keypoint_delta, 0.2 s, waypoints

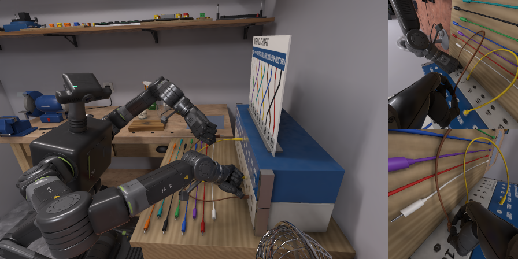R 142 469 516, 78 58 -23, 5 31 95, 0, tips 17 38 106, 18 57 109, 7 45 63, -11 43 56, -22 42 50. L 66 336 677, 79 56 26, -9 -30 95, 1, tips 18 -35 107, 19 -56 109, 6 -46 63, -10 -43 55, -22 -42 51. Base. Camera 513, -2 41 91, 100 4 0

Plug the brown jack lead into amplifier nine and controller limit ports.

R499500500500499495500501504t500496500i500504500m500500500r500500500l500500500 L501500500499503495498500504t501491495i501508495m500500500r500501500l500500500
